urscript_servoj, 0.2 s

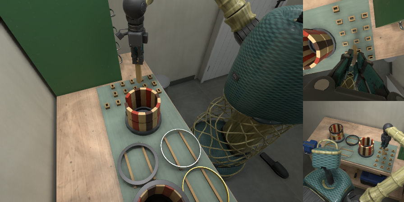R joints 135 27 52 104 127 72 68, 702 -67 236, 0 0 -100, -20 -98 0, 13. Torso joints 590. Base. Camera 690 562 653, -6 -65 -76, -100 8 1
servoj([2.3605, 0.4774, 0.9084, 1.8064, 2.2176, 1.2484, 1.1844])
rq_move(225)
set_torso([0.590])
set_base([0.000, 0.000, 0.0000])

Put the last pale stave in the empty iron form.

servoj([2.2769, 0.4319, 0.9974, 1.7240, 2.1828, 1.2923, 0.8399])
rq_move(241)
set_base([0.000, 0.000, 0.0005])
